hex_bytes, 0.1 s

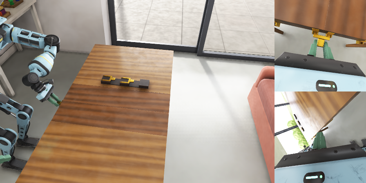R -566 863 500, 56 58 59, -40 81 -42, 0. L -490 975 941, 56 82 -9, -17 0 -99, 21. Base. Camera 1691, 0 68 73, 100 0 0

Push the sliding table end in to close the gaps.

800800800800800800FFF800800800800800800FFF800800800
